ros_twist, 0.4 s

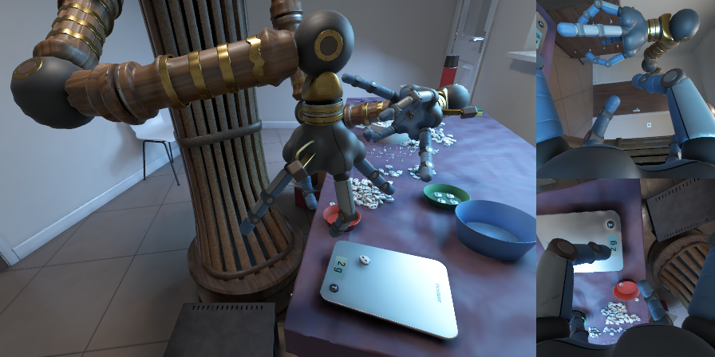R 656 -21 152, 1 1 -100, -99 16 -1, 70, tips 0 -44 178, 146 0 157, 0 45 178, -144 0 159. L 576 188 261, 7 -100 0, 61 4 79, 35, tips 0 28 179, 146 0 157, 0 -27 179, -146 0 158. Camera 968 -260 446, -81 35 -48, 44 89 -9

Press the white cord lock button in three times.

right_twist: {linear: {x: -0.002, y: -0.009, z: 0.003}, angular: {x: 0.00, y: 0.00, z: 0.00}}
right_gripper: {position: 0.070}
right_thumb: {thumb_x: 0.000, thumb_y: 0.000, thumb_z: 0.000}
right_index: {index_x: 0.000, index_y: 0.000, index_z: 0.000}
right_middle: {middle_x: 0.000, middle_y: 0.000, middle_z: 0.000}
right_ring: {ring_x: 0.000, ring_y: 0.000, ring_z: 0.000}
left_twist: {linear: {x: 0.000, y: 0.000, z: 0.000}, angular: {x: 0.00, y: 0.00, z: 0.00}}
left_gripper: {position: 0.036}
left_thumb: {thumb_x: 0.000, thumb_y: 0.000, thumb_z: 0.000}
left_index: {index_x: 0.000, index_y: 0.000, index_z: 0.000}
left_middle: {middle_x: 0.000, middle_y: 0.000, middle_z: 0.000}
left_ring: {ring_x: 0.000, ring_y: 0.000, ring_z: 0.000}
